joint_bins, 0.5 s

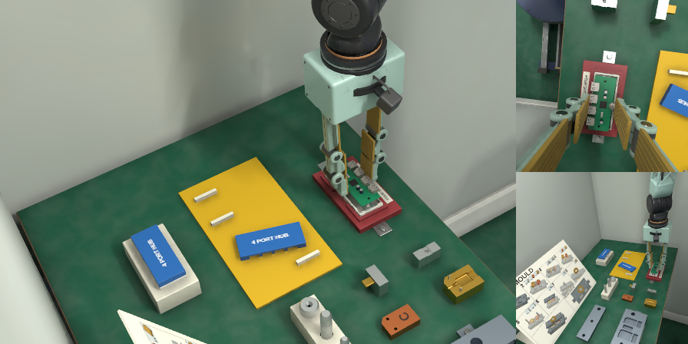R joints 58 41 126 -2 13 35, 349 -516 58, -1 0 -100, 100 -1 -1, 43. Torso joints 155. Camera 835 200 996, -28 -62 -73, -87 49 -8

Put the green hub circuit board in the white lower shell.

129 129 129 142 124 114 48 128
